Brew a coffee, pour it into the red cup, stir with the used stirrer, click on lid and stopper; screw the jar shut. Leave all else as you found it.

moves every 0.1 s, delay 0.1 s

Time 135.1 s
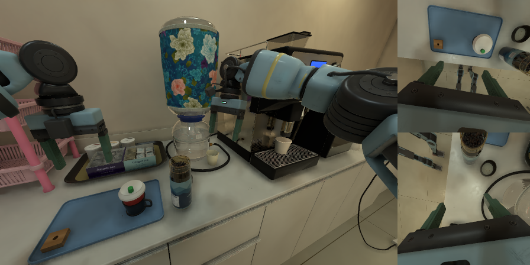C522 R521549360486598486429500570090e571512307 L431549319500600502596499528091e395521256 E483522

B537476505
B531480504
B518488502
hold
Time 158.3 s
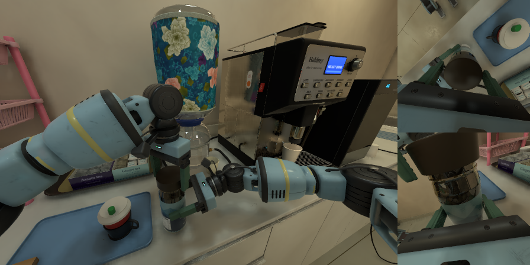C522 R478588322406522473472500596074e599561309 L481567322500600500413500550090e425538275 E483522

L501498504500454500500e500467492
L501498503500445500500e500477493
L501499500500443500500
L500500500500443500500e500493498
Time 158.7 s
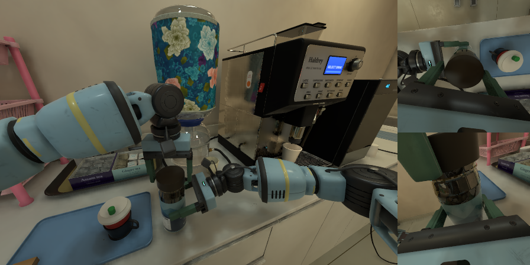C522 R478588322406522473472500596074e599561309 L482566323500600500403500477090e425529273 E483522

L500500500500443500500
L500500500500443500500
L500500500500443500500e500492497
L500500500500443500500
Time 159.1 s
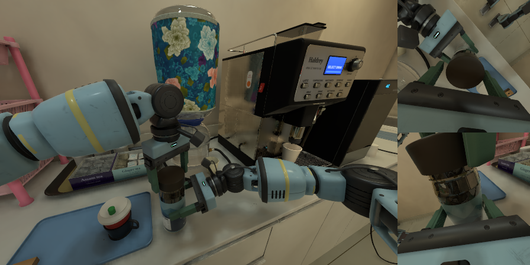C522 R478588322406522473472500596074e599561309 L482566323500600500453500412090e425526272 E483522

L500499499500444500500
L500500499499444500500e502491497
L500500500499443500500
L500500500500443500500
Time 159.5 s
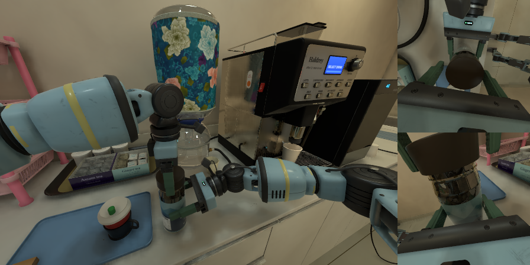C522 R478588322406522473472500596074e599561309 L482566323500600500535500406090e425522271 E483522

L500499500500444500500e502491497
L500500500500446500500
L500500500500447500500
L500500500499446500500
